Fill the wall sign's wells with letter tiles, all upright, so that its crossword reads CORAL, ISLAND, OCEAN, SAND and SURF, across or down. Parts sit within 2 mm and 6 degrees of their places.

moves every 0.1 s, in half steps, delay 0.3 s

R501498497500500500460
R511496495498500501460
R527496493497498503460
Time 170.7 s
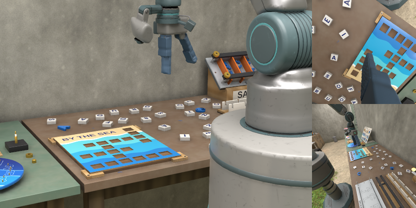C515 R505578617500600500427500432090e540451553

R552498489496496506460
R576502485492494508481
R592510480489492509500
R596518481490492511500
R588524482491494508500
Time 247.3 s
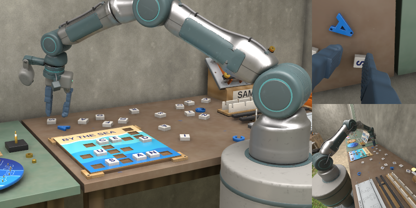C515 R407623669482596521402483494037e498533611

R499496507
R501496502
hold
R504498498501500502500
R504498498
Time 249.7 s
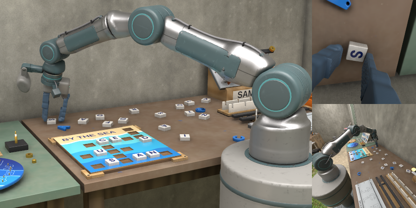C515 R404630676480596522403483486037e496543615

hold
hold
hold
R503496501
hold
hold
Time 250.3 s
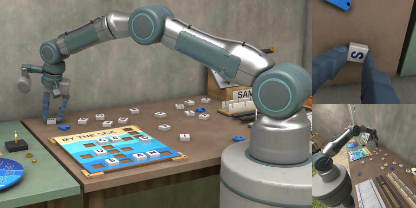C515 R404631676480596522402483486028e496543615

hold
R504482498
R506470498500502500500
R514470496500506500500
R523482492500510500500
R540484487500518500500
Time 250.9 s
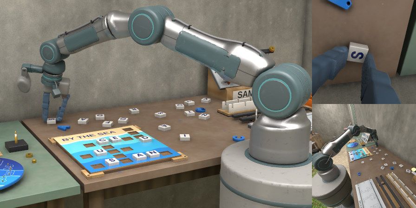C515 R404629676480596522402483486028e496541615

R557484482500526500500
R569482479500532500500
R575482477500536500500
R577484476499538498500
R577486476499536498500
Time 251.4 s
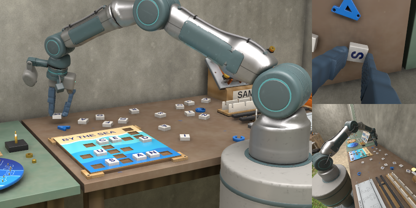C515 R413624673483595525402482502028e502527611

R577488476499536498500
R577488476499538498500
R577490476499538498500
R579492475501536497500
R579494477501536497500
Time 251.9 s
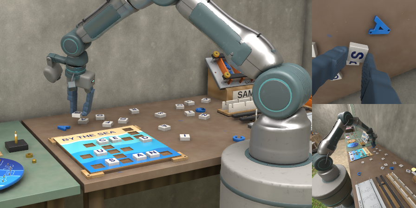C515 R433621666492596528408482536028e511512605

R579494475499536498500
R579498475499538498500
R579500475500538500500
R577506476500536500500
R571508478499532498500
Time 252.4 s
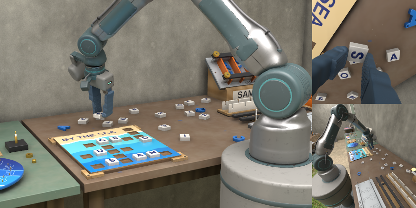C515 R454620659503596529426482564028e519502601

R561512480499528498500
R549514483499522498500
R532508488499514498500
R519504494500508500500
R509500496
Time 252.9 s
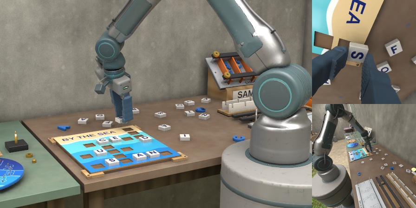C515 R472623654512596527448482584028e525498599

R504498498
hold
hold
hold
R502502499
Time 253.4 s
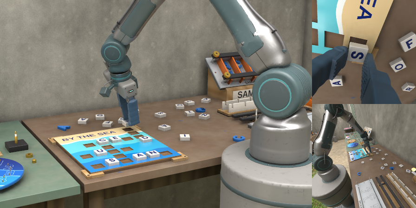C515 R475624652513596526453483586028e525497599

R501508497503500501500
R501512497
R502512499
R503510501
R502508499
R502506499
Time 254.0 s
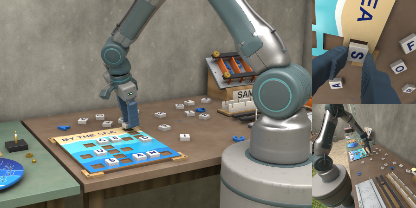C515 R475627652513595528453481586028e524498599

R502504499
hold
hold
hold
R502498499500500500510
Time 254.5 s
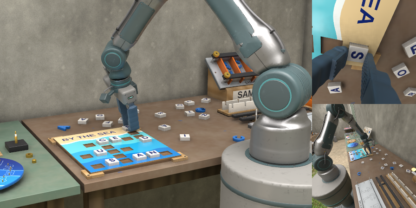C515 R475629652513595527453482586028e523499600

R502496499500500500504
hold
R504500498
hold
hold
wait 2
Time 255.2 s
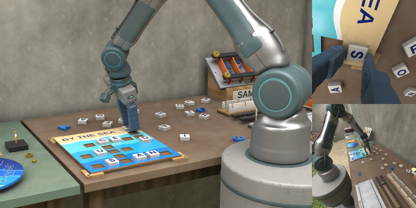C515 R475629652513595527453482586032e523499600

R504484498
R503472503
R502472514499500503500
R501480532497500503505
R502482560496502506500
R501478582495502509500
R502482597496504511500
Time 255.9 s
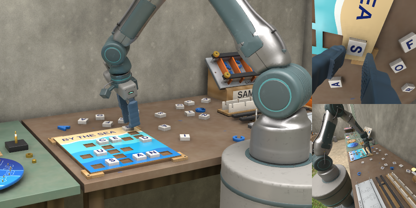C515 R475624654512596527453482586032e526498600

R502488606495504513500
R502498610495504513500
R502502610495504513500
R502508606496502511500
R501510600496502511500
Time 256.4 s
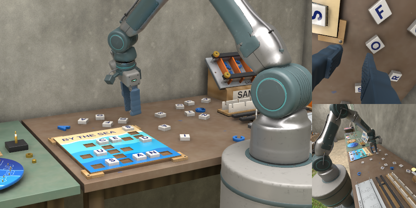C515 R475621679504598521457483589037e529503614

R501512584498502510500
R500510565499502509500
R500506541501502506500
R501502523500502504500
hold
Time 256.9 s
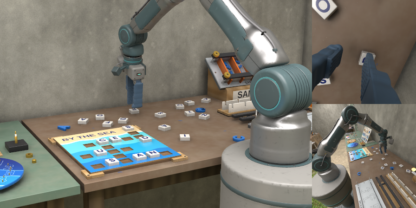C515 R476624703496599516460484590037e529513628

hold
hold
hold
hold
R499498498
